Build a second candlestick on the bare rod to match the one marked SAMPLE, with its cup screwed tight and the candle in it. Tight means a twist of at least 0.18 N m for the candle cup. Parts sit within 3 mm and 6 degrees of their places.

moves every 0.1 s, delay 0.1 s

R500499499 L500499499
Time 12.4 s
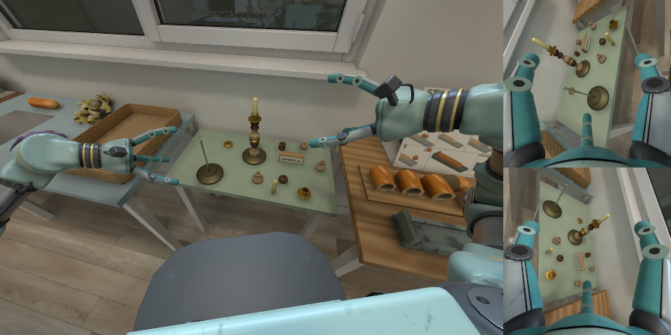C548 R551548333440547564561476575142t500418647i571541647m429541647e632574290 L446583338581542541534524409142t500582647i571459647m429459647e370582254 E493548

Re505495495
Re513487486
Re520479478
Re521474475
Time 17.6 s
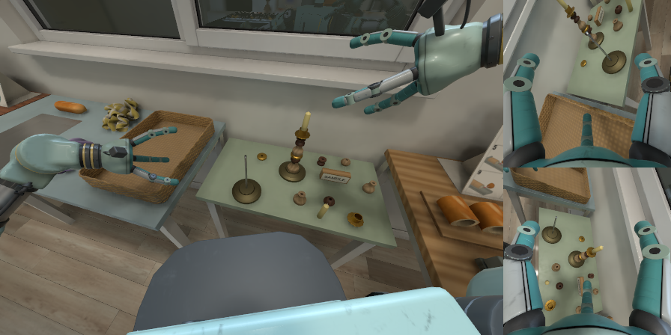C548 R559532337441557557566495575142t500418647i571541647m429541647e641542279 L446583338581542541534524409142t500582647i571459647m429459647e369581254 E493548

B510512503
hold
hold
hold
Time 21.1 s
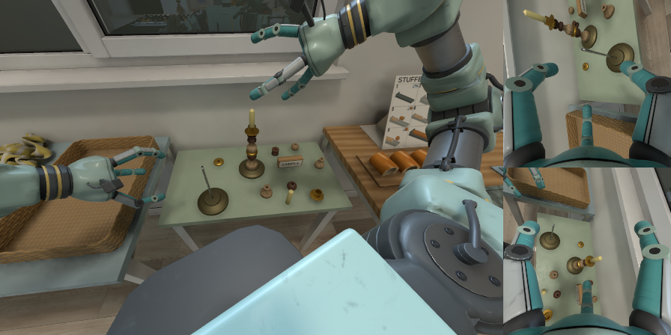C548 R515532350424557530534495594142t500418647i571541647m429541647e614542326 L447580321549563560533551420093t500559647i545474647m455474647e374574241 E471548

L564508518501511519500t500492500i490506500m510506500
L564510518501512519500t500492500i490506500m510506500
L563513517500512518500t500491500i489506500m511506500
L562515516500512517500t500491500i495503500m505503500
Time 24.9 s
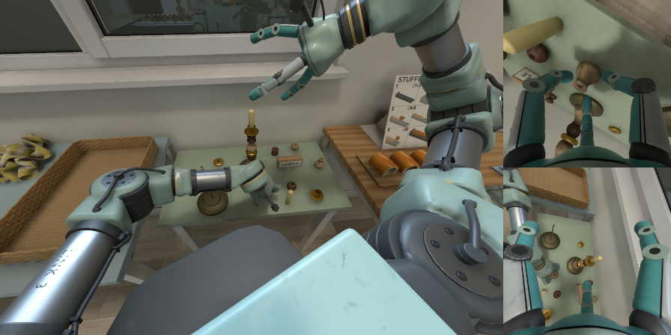C548 R514532350424557530534495594142t500418647i571541647m429541647e613542326 L519639345523589539456546423050t500533647i528484646m472484646e442571295 E471548

L500505500
hold
hold
hold
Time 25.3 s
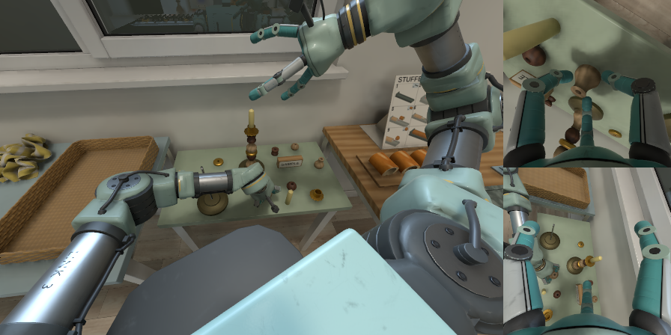C548 R514532350424557530534495594142t500418647i571541647m429541647e613542326 L519640345523589539456546423050t500533647i528484646m472484646e442572295 E471548

hold
Li497502501m503502501
hold
Li497502501m503502501
Li496502501m504502501
Li496502501m504502501
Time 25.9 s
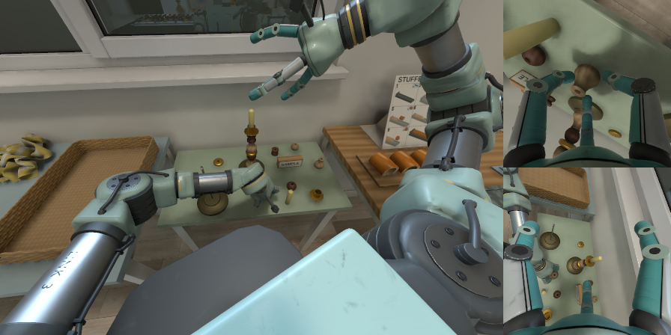C548 R514532350424557530534495594142t500418647i571541647m429541647e613542326 L519640345523589539456546423045t500533647i525486648m475486647e442572295 E471548

Li495503500m504502500
Li495503500m505503500
Li494503499m506503499
Li494503499m506503499
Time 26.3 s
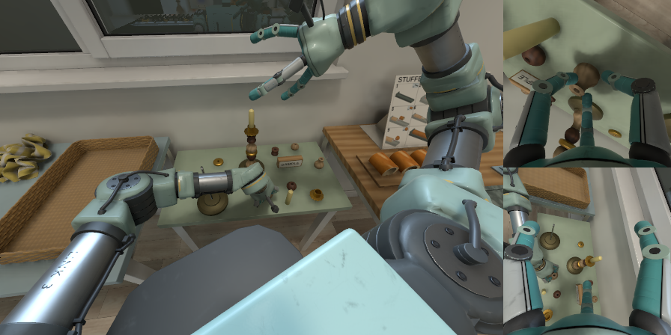C548 R514532350424557530534495594142t500418647i571541647m429541647e613542326 L519640345523589539456546423037t500533647i520489648m480488648e442572295 E471548

Li495503499m505503499
Li496503499m505503499
Li498501499m503502499
hold
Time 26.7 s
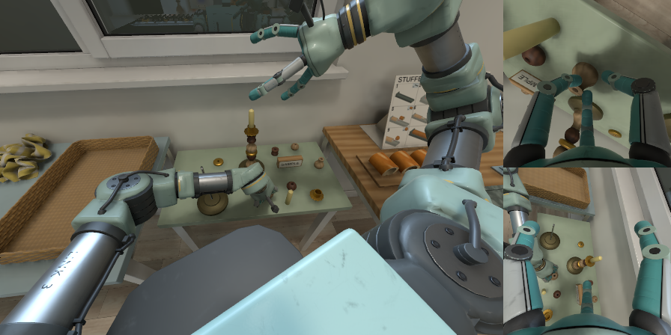C548 R514532350424557530534495594142t500418647i571541647m429541647e613542326 L519640345523589539456546423029t500533647i515492647m485492647e442572295 E471548

L500497499
L499490499500499500500e499499500
L497480498m500499500
L491467498500497500500
L484457497500496500500
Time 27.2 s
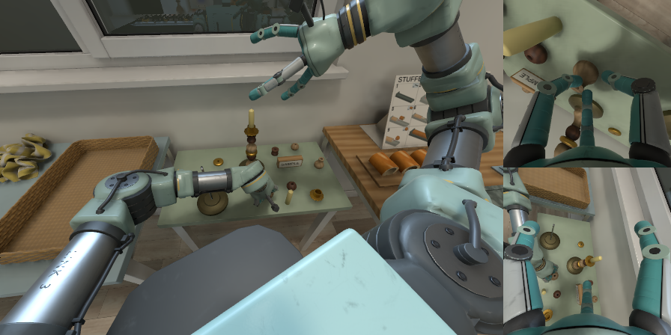C548 R514532350424557530534495594142t500418647i571541647m429541647e613542326 L518636345523589540457546422028t500533647i514492646m486492646e441568296 E471548

L474451496500495500500
L466449495500495500500
L461450494500495500500e465467494
L459450493500494501500e464468491
